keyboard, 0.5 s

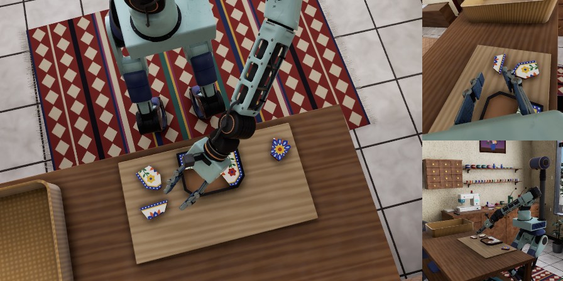R -85 974 82, -53 67 -52, -70 0 72, 50. Camera 1062, 1 97 24, 100 -1 0

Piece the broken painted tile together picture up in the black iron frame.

> a56 f19 s30 e19
